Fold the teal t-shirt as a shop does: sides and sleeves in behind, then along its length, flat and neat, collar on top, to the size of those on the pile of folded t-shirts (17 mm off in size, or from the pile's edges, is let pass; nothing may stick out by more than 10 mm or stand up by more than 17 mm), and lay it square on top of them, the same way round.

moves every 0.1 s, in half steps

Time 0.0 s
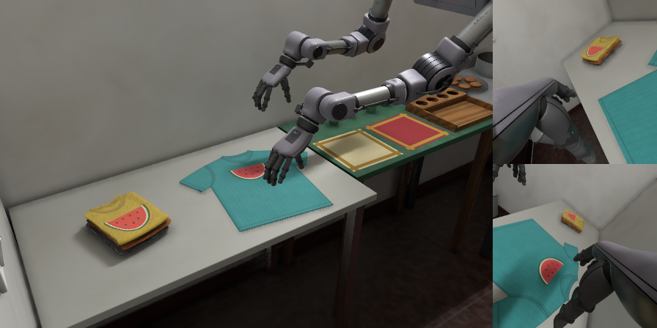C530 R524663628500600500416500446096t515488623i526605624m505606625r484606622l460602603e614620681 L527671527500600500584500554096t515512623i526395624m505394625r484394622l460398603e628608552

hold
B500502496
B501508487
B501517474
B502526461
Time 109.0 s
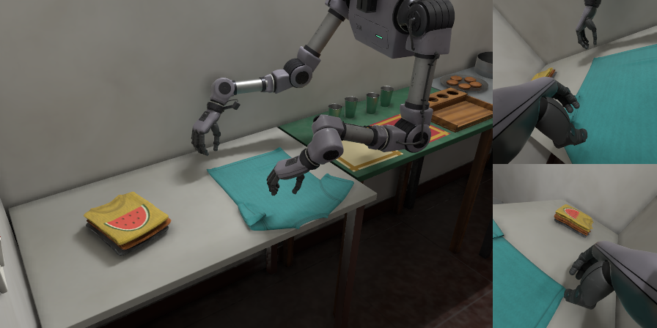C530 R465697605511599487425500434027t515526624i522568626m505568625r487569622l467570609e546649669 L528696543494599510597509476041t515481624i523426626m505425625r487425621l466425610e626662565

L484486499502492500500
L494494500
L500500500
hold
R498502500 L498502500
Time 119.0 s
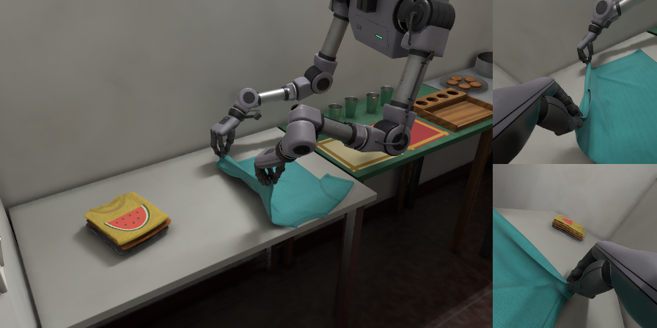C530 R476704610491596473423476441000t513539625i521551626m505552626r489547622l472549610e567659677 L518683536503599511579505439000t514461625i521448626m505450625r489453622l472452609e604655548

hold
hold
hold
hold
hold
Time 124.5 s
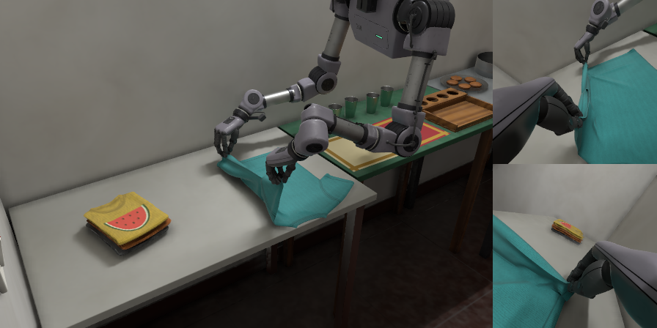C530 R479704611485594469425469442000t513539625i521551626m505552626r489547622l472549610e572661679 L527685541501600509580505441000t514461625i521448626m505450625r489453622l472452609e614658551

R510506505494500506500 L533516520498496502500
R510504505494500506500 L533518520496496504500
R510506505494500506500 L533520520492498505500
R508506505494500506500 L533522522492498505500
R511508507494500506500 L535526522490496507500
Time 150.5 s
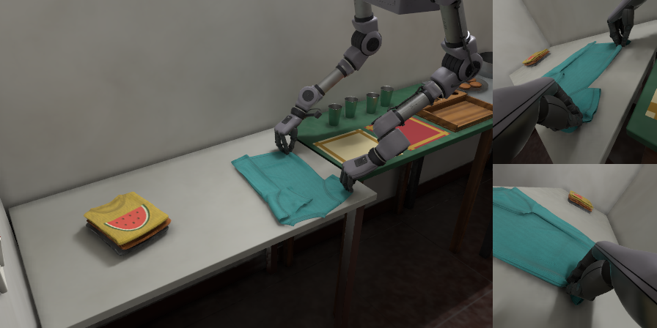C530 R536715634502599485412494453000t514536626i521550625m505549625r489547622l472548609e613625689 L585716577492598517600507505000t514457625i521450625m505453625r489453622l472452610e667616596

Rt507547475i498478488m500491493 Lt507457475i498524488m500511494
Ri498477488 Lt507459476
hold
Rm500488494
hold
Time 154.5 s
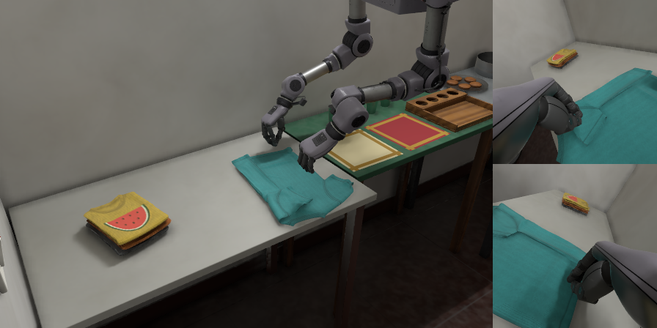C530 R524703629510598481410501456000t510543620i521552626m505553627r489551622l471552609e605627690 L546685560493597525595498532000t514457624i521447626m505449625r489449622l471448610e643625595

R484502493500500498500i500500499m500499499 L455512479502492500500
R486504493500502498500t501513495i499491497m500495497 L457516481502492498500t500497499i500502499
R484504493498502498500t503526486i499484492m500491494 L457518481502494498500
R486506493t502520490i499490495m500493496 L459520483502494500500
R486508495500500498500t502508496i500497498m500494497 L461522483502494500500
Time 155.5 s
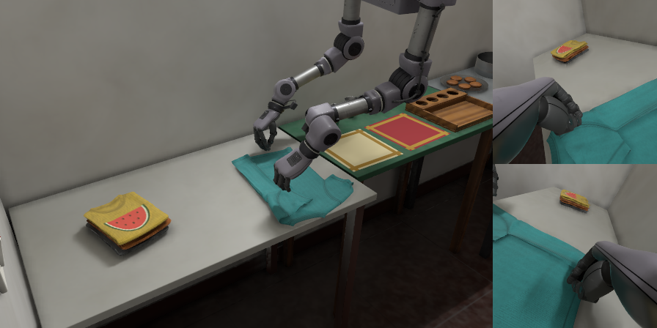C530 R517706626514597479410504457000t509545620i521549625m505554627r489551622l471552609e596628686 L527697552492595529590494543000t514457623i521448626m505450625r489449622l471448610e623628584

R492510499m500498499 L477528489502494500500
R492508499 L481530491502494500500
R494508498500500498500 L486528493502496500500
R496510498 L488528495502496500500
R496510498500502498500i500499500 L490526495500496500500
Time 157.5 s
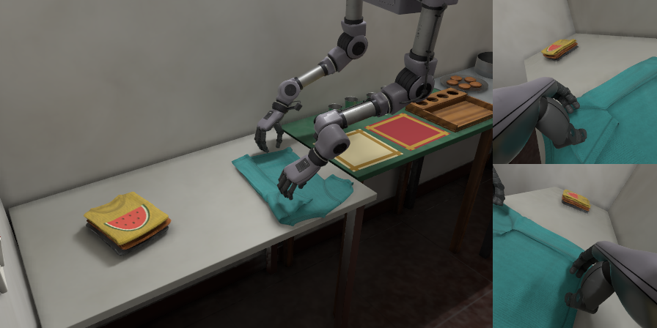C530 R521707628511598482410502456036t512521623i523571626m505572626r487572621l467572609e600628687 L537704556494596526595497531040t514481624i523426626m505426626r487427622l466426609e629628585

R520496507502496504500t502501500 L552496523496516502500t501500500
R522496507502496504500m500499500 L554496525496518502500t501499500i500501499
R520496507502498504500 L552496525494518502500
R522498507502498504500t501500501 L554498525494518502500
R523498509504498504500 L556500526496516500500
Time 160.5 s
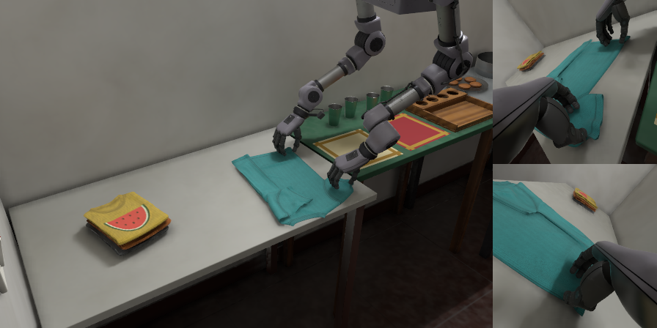C530 R537713631501600494412498452034t515522624i523571625m505571626r487572621l467572609e616625686 L580713578498600509600502499038t515480624i523427625m505426626r487427622l466426609e661617602

R498516498 L500516502
R500516498 L502514502
R500514498 L502512500
hold
L500504500
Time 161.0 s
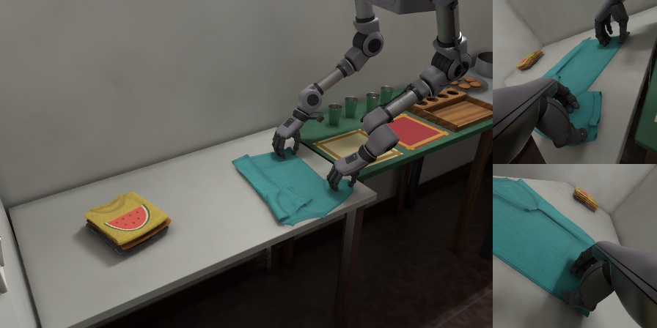C530 R537716630501600494412498452033t515522624i523571625m505570625r487572621l467572609e614626685 L580716578498600509600502499038t515480624i523427625m505426625r487427622l466426609e660618601

Rm500501500
hold
Rt500501500m500499500r500499500l500498500 Lt500499500m500502500r500503499l500502500
R500504500t500504500i500496500m500496500r500496500l501495500 L498502500t500495500i500504501m500505500r501506499l501505500
R498504498 L496502500m500505500
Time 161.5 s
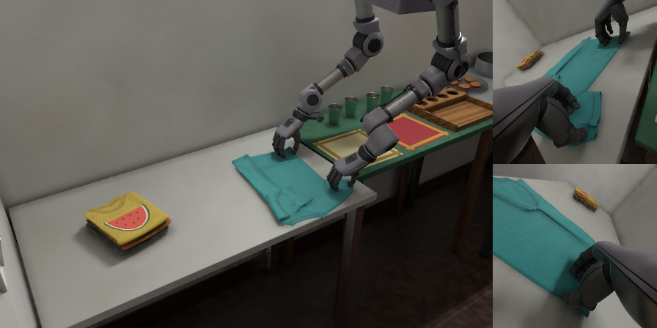C530 R537716630501600494412498452030t515524624i522569625m505568625r487570621l467569609e614626685 L580716578498600509600502499034t515478624i523429625m505429625r487431621l467429609e660618601

R496504498t500504500m500496500r500496500l501495500 L494502500i500504500m500505500r500505500l501505500
R496504498t500504500i500496500m500496500r500496500l501495500 L496502500t500496500i499506500m500505500r500504500l501505500
R496504498m500496500r500496500l501495500 L496502500t500496500i499506500m500505500r500504500
R496502496t500504500i500497500m500496500r500496500l501495500 L494502500t500496500m500505500r500504500l501504500
R496502496t500504500i500496500m500496500r500496500l501495500 L494502502t500496500i499506500m500505500r500504500l501504500
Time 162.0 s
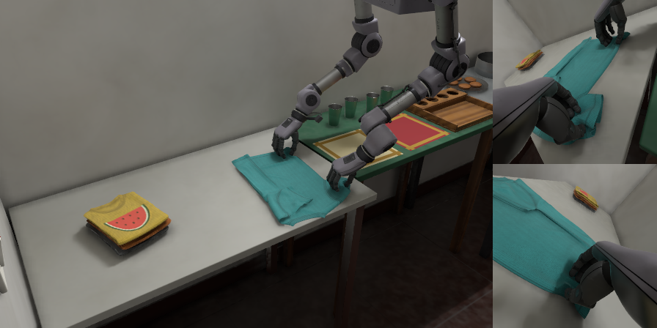C530 R536716629501600494412498452020t515528624i522564625m505562625r488563621l469562609e612626684 L578716578498600509600502499021t515473624i522437626m505437625r488437621l468436609e659618601

R496504498t500504500r500496500l501495500 L494502502t500496500i499506500m500505500r500504500l501504500
R496504498t500504500i500496500m500496500r500496500l501495500 L496502502t500495500i499506500m500505500r500504500l501504500
R496502498t500504500i500496500m500497501r500496500l501495500 L496502500t500495500i499507499m500505500r500504500l501504500
Rt500504500m500497501r500496500l501495500 L496502500t500495500i499507499m500505500r500504500l501504500
R498504498t500505500i500496500m500496500r500496500l501494500 L494502500t500495500i499506500m500505500r500504500l501504500
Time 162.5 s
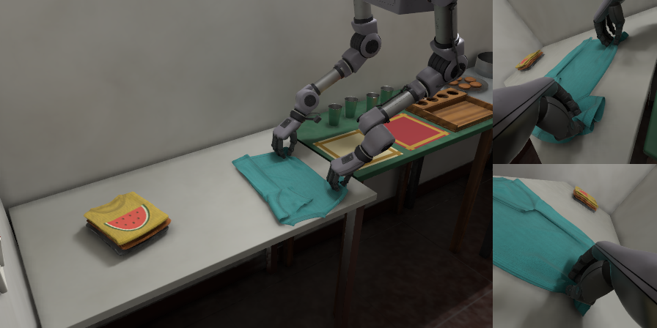C530 R534716629501600494412498452009t515533624i521558625m505557625r488557621l471554610e611626683 L577716578498600509600502499006t515466624i521447625m505444625r488444621l470442609e658619601

Rt500505500i500496500m500496500r500495500l501494500 L496502502t500495500i500505500m500505500r500504500l501504500
Rt500505500i500496500m500496500r500495500 L498502502t500495500i499506499m500505500r500504500l501504500
Rt500505500i500496500m500496500r500495500 Lt500494500m500505500r500505500l501504500
Rt500506500i500496500m500495500r500495500 Lt500493500m500505500r500505500l501504500
Rt500504499i500495500m500495500r500495500 Lt501489497i499506498m500503499r500505500l501505500
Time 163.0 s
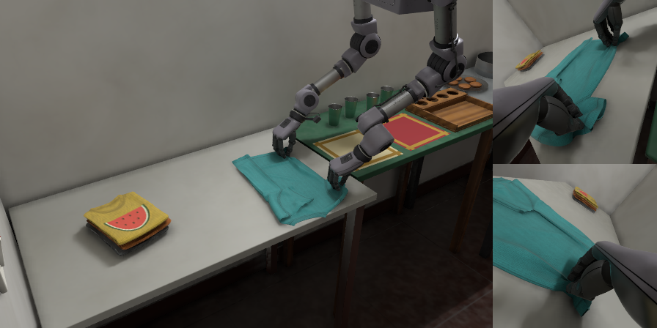C530 R534715628501600494412498452002t515536626i521554626m505552626r489550622l472549610e611626683 L576716578498600509600502499000t515464626i521450626m505450626r489450622l471449609e657619602

Rt500502499i499494499m500494500 Lt503472489i499515494m500507496
Ri499493499m500499500 Lt506459479i498523489m500511494
Rt502521493i499492496m500496497 Lt507456475i498525487m500512493
Rt504536485i499486493m500493495
Rt507545476i498480489m500489494 Lt507457476
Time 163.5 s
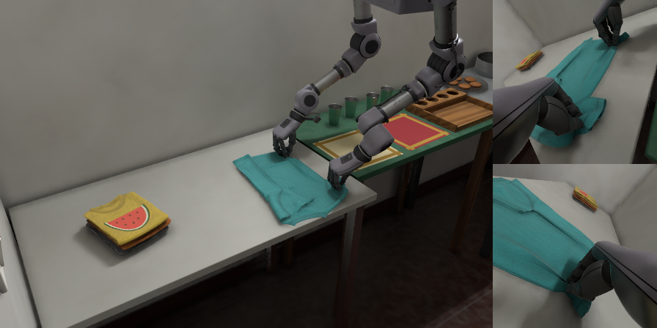C530 R534716628501600494412498452000t514536625i521550625m505551625r489547622l472549610e611626683 L576716578498600509600502499000t514463625i521450625m505450626r489453621l472452609e657619602

Rt507545476
Rm500488494
hold
R502504502t507543476i498477488
R502502502 L500498500
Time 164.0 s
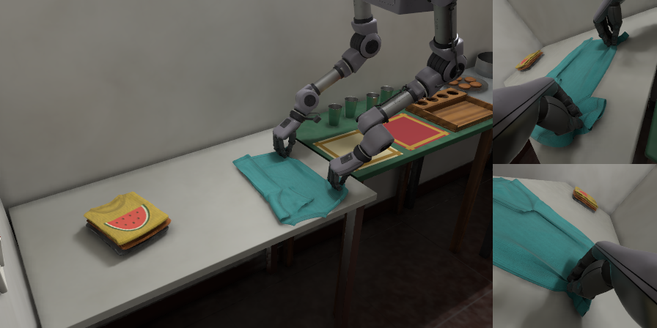C530 R534715628501600494412498452000t514538625i521552626m505552626r489547622l472549610e611626683 L576716578498600509600502499000t514462625i521450625m505450626r489453621l472452609e657619602

R500500502m500487493 L500492500
R500498500 L500488500
R500494500t507543476 L498486500
R498492500 L498488500
R498492500 L498492500
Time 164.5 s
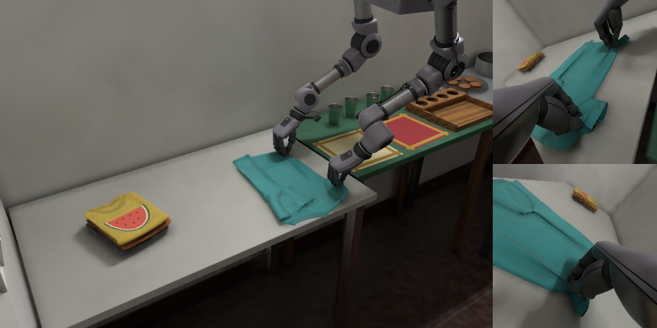C530 R534714628501600494412498452000t513539625i521552626m505552626r489547622l472549610e612626683 L576713578498600509600502499000t514462625i521450625m505450626r489453621l472452609e658618603

L500496500
hold
hold
hold
R498498500500498500500 L500494498506504502500
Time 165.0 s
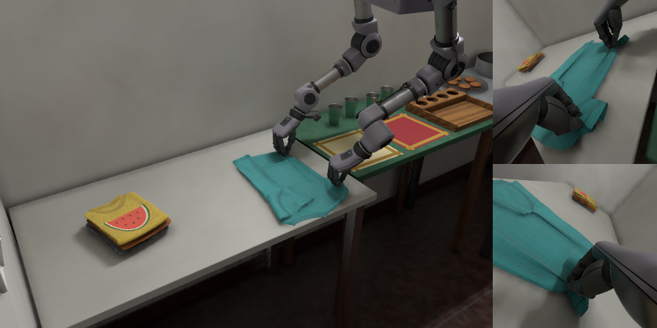C530 R534714628501600494412498452000t513540625i521552626m505552626r489547622l472549610e612626684 L576712578498600510600502498000t514462625i521450625m505450626r489453621l472452609e658618603

R498496498 L498484496512506501500
R498496498500498498500 L495478492516506499500
R498496498500500498500 L494478494518506499500
R496494500498500498500 L490478495518508499500
R498492498 L489478493516508497500
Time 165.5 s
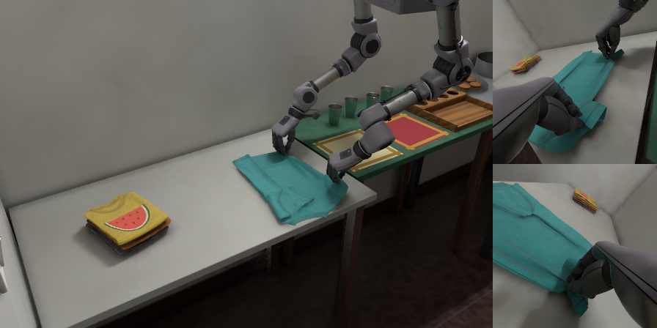C530 R533712628502600493413499451000t513540625i521551626m505552626r489547622l472549610e611626684 L575707577499597523600502493000t514462625i521450625m505450626r489453621l472452609e660620596

R496494500498500498500 L486474493518504497500
R496494498498502498500 L485474491518502497500
R494494498498502498500 L485474491
R494492496 L481474491504500500500
R494494498498500498500 L480476493
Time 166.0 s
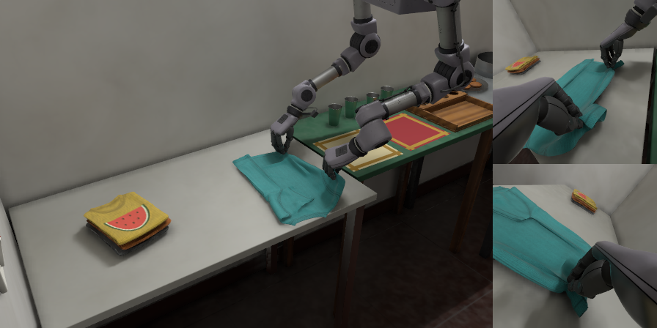C530 R532711628503600492412499452000t513540625i521551626m505553626r489547622l472549610e611626684 L570700575501595532600502491000t514462625i521450625m505450626r489453621l472452609e659622590

R494494498 L477476489
R494494498498500496500 L475478488500500498500
R492494499 L471478488
R492496499498502498500 L467480488
R492496497498502498500 L469482486
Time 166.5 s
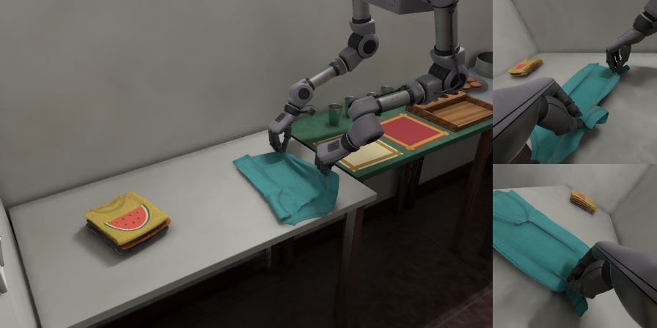C530 R530709627506599490412500452000t513540625i521551626m505553626r489547622l472549610e609627684 L563694572502595532600501492000t514462625i521450625m505450626r489453621l472452609e654623588

R494496496 L467484484500500498500
R492496497498500498500 L465488484
R490498497498500498500 L463490486
R490498497496502496500 L463494484500496498500
R490498497 L461496483500492498500
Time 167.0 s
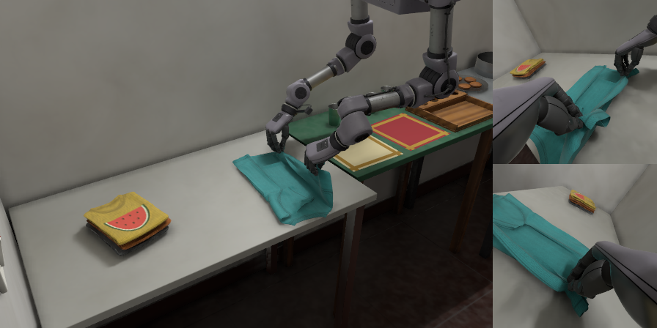C530 R528708626508599487412501453000t513540625i521551626m505553626r489547622l472549610e607627684 L554692568503595533600499493000t514462625i521450625m505450626r489453621l472452609e647626585

R492500497 L461498485500490500500
R492500497498500498500 L463502484498486500500
R492500497 L465504484500482500500
R490500497498502496500 L465508486500480500500
R492502495 L467510486500480498500
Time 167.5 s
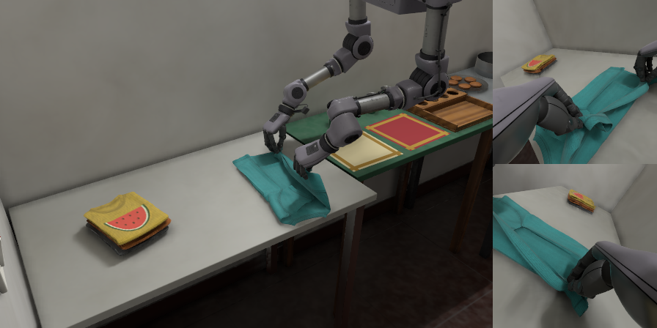C530 R526708625510598485411502454000t513540625i521551626m505553626r489547622l472549610e604628684 L545693564499594533600499508000t514462625i521450625m505450626r489453621l472452609e639627585

R492502497498500498500 L467512486500478498500
R492504499496500498500 L471514486500478500500
R492504499 L473518488498478500500
R492504497498502498500 L473520490498478500500
R492504497498502498500 L475520492500480498500
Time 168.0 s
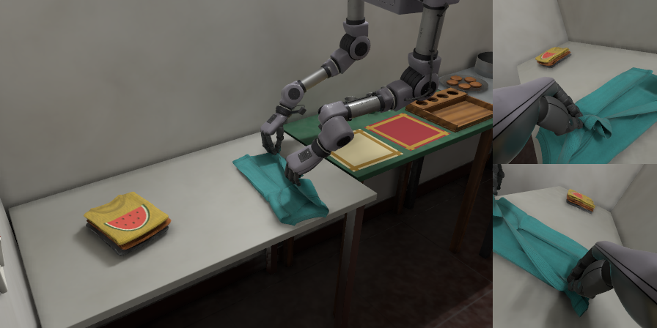C530 R524709624511598483411502455000t513540625i521551626m505553626r489547622l472549610e601628683 L537697561493594532596498527000t514462625i521450625m505450626r489453621l472452609e633628587

R494504498 L479520489500482498500
R496504498498500498500 L481522491500484500500
R496504498498500498500 L484522493500486500500
R496506498498500498500 L486522495500488500500
R496506498 L488522495500490500500
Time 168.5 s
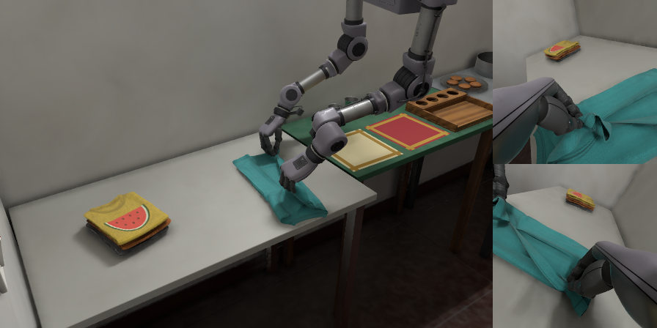C530 R523711623513597481411503455000t513540625i521551626m505553626r489547622l472549610e599628683 L532703559490594532592497539000t513462625i521450625m505450626r489453621l472452609e627628587

R496504498498502498500 L490520495498492498500
R496504498 L492520495498494498500
R498506500 L494518496
R500506500500500498500 L496516498500498500500
L496510498
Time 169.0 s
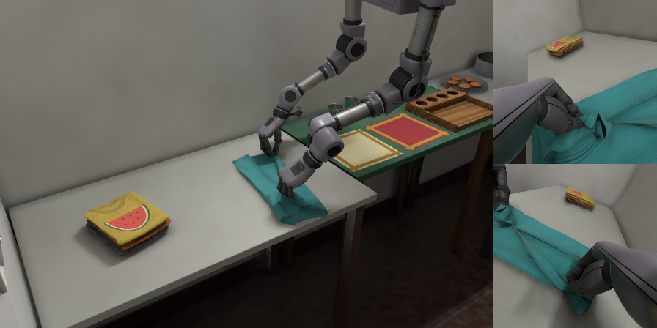C530 R522712623514597480411504456000t513540625i521551626m505553626r489547622l472549610e598629683 L530708558490595531590496542000t513462625i521450625m505450626r489453621l472452609e624628586

hold
hold
R500500500
hold
hold
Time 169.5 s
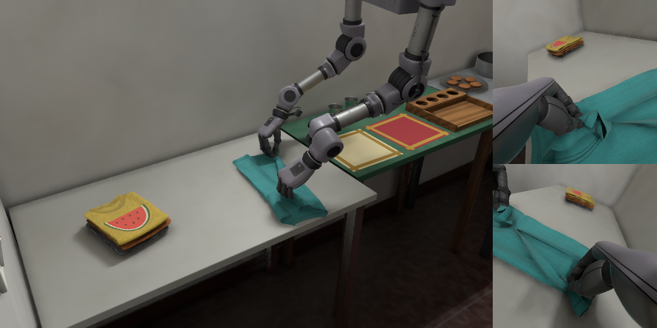C530 R522712623514597480411504456000t513541625i521551626m505553626r489547622l472549610e597629683 L530708558490595531590496542000t513462625i521450625m505450626r489453621l472452609e623628585

hold
hold
hold
hold
hold
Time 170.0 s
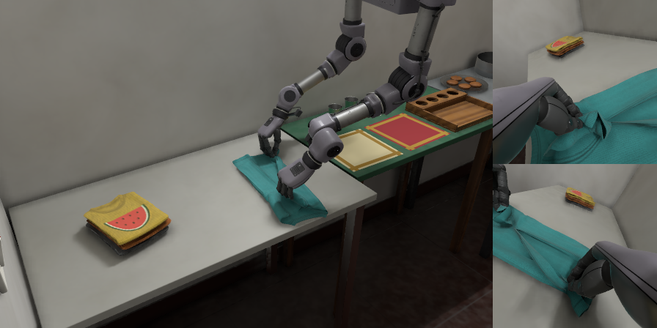C530 R522712623514597480411504456000t513541625i521551626m505553626r489547622l472549610e597629683 L530708558490595531590496542000t513462625i521450625m505450626r489453621l472452609e623628585

hold
hold
hold
hold
hold
